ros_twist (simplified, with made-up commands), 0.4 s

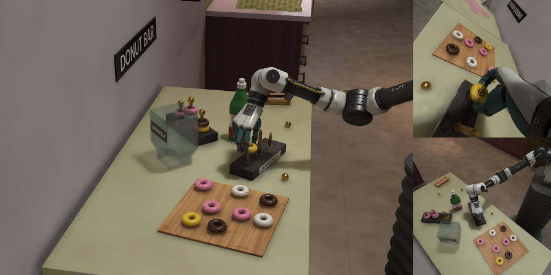R 510 -445 98, 1 2 -100, 68 73 2, 46, tips 15 16 124, 24 76 125, 6 76 125, -9 41 63, -21 39 57. Base. Camera 930 1124 935, -16 -88 -45, -99 17 1

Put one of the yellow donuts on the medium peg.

twist: {linear: {x: 0.001, y: -0.002, z: -0.094}, angular: {x: 0.00, y: 0.00, z: 0.00}}
gripper: {position: 0.031}
thumb: {thumb_x: 0.000, thumb_y: 0.000, thumb_z: 0.000}
index: {index_x: 0.000, index_y: 0.000, index_z: 0.000}
middle: {middle_x: 0.000, middle_y: 0.000, middle_z: 0.000}
ring: {ring_x: 0.000, ring_y: 0.000, ring_z: 0.000}
little: {little_x: 0.000, little_y: 0.000, little_z: 0.000}
cmd_vel: {linear: {x: 0.000, y: 0.000}, angular: {z: 0.000}}
